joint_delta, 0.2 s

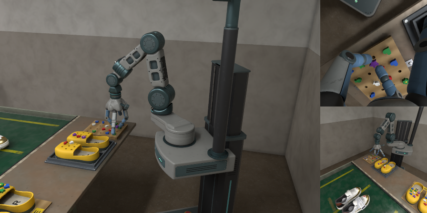R joints 73 -40 3 138 0 39 -18, 322 -302 45, 0 0 -100, 96 -27 0, 17, tips 0 -18 157, 120 0 142, 0 18 157, -120 0 141. Torso joints 536. Base. Camera 451 1114 722, -24 -90 -37, -97 25 2

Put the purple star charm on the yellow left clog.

R473495438462500600512485t500501499i500500499m500497500r500500500 B500500500
